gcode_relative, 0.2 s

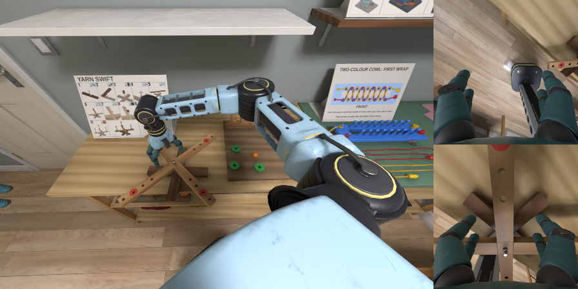R 515 -90 94, 1 1 -100, 13 -99 -1, 97, tips 18 -56 132, 19 57 132, -19 57 132, -19 -57 132. L 468 314 282, 0 0 -100, 0 -100 0, 112, tips 19 66 131, 19 -66 131, -19 -66 131, -19 66 131. Base. Head -37 51. Camera 116 -44 583, 51 -38 -77, -60 -80 0

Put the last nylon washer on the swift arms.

T1 G91 G1 X-4.9 Y-5.8 Z18.7 A-0.3 B-0.4 C-1.0 S80.1
T1 M100 (thumb) -0.1 8.2 -0.7
T1 M100 (index) 0.0 -6.0 -0.7
T1 M100 (middle) 0.0 -5.5 -0.2
T1 M100 (ring) 0.0 5.8 -0.7
